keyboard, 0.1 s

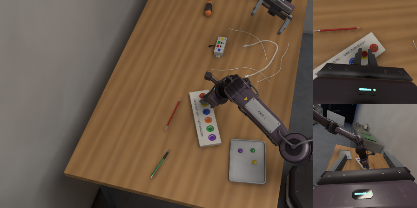R 296 1048 1155, -55 7 -83, -77 -43 47, 110. L 50 1317 1019, -52 78 35, 56 0 83, 17. Camera 1360, -9 79 61, 99 11 0

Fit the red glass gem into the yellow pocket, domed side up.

L> f2 x3
